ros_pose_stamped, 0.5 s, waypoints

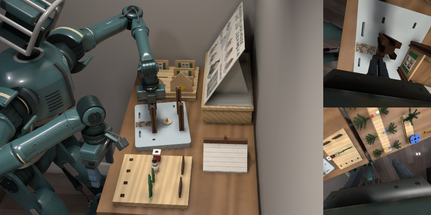R 423 -322 328, 0 0 -100, 0 -100 0, 84. L 351 258 85, 0 1 -100, 93 36 0, 5. Base. Camera 902 -1099 1202, -28 75 -60, 95 31 -6
right_pose: {position: {x: 0.4234, y: -0.3223, z: 0.3284}, orientation: {x: -1.000, y: 0.000, z: 0.000, w: 0.000}}
right_gripper: {position: 0.0840}
left_pose: {position: {x: 0.3513, y: 0.2580, z: 0.0851}, orientation: {x: -0.566, y: -0.824, z: -0.002, w: 0.002}}
left_gripper: {position: 0.0048}
base: {forward: 0.0000, left: 0.0000, turn_left: 0.000}

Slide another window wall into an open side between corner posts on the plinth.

right_pose: {position: {x: 0.4232, y: -0.3224, z: 0.3285}, orientation: {x: -1.000, y: 0.000, z: 0.000, w: 0.000}}
left_pose: {position: {x: 0.3505, y: 0.2576, z: 0.0855}, orientation: {x: -0.566, y: -0.824, z: 0.002, w: 0.003}}
left_gripper: {position: 0.0238}
